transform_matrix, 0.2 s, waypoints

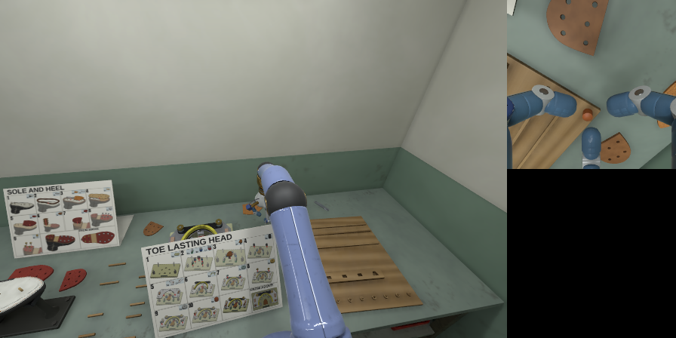R 658 -18 111, -1 0 -100, 100 2 -1, 30, tips 0 -23 132, 20 12 133, -20 11 133. Base. Camera 28 136 807, 82 -14 -56, -16 -99 0
matrix: -0.018 1.000 -0.007 0.658 1.000 0.018 0.004 -0.018 0.004 -0.007 -1.000 0.111; gripper: 0.030; thumb: 0.000 -0.023 0.132; index: 0.020 0.012 0.133; middle: -0.020 0.011 0.133
base: 0.000 0.000 0.000

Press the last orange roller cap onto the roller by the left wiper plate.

matrix: -0.161 0.987 0.000 0.676 0.987 0.161 0.002 -0.058 0.002 0.000 -1.000 0.096; index: 0.020 0.011 0.133; middle: -0.019 0.011 0.133
